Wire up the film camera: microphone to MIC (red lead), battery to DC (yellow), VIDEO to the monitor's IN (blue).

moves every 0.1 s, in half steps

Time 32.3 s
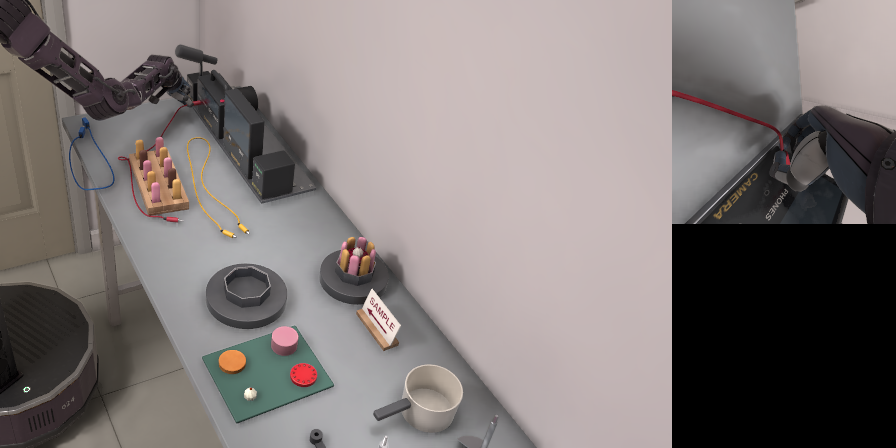C540 R430812739569572510452535581002t515527590i516547592m506537557r492535550l482533547e391760655

Ri498510499
Rt499498500r500500504l500500501
Ri500502500m500500501l500499502
hold
Ri500499500
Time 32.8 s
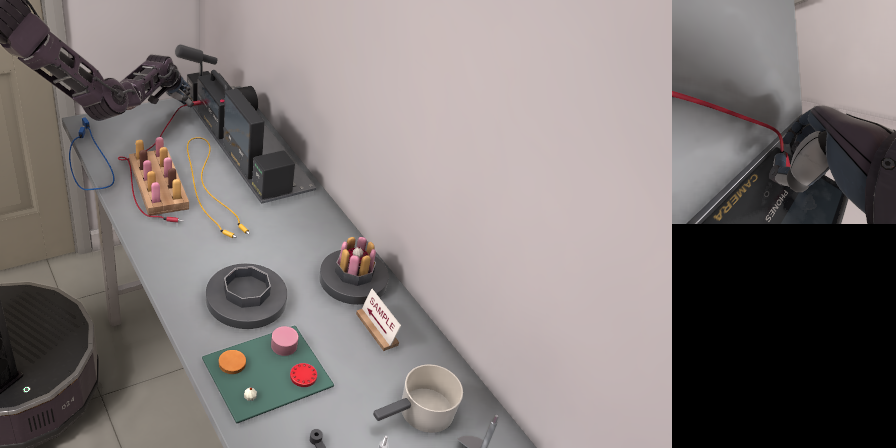C540 R429812739569572511452534581008t514525590i515554592m505536562r492534555l482532549e391760655

hold
R496496500
hold
R486486497
R471470491
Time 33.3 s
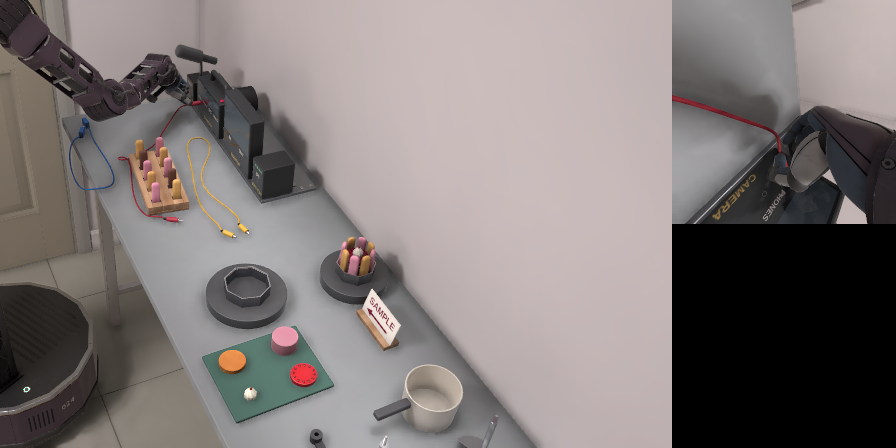C540 R428810739569572511452534581008t514525590i515554591m505536562r492534555l482532549e391760655

R465454477503508504500
R475446453507520508500
R492444437511528510500
R502446431511534513500
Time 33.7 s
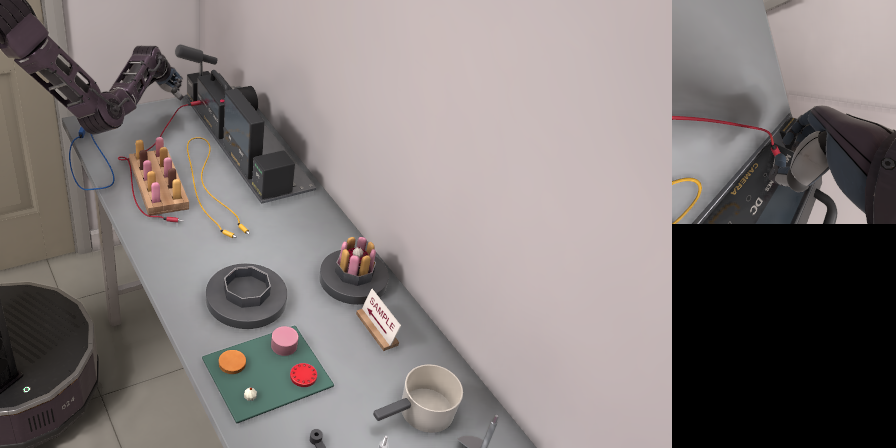C540 R424800729566575505462528588008t514525590i515554591m505536562r492534555l482532549e391763645

R508448432513536514500e494512443
R511450431513536514500e492510446
R509456430511534513500e492508446
R510462429511534513500e492506446
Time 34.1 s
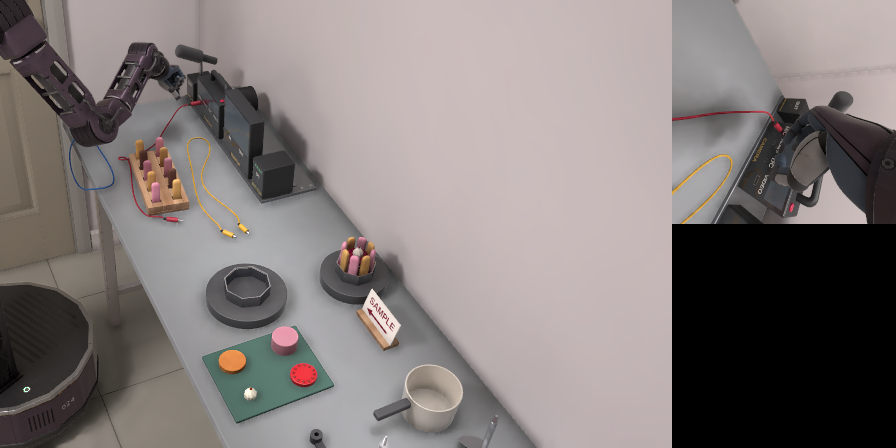C540 R426791715559581497482516597008t514525590i515554591m505536562r492534555l482532549e389765633

R512468425511536513500e488506446
R512476425511536513500
R512484421511536513500
R513490419511534513500
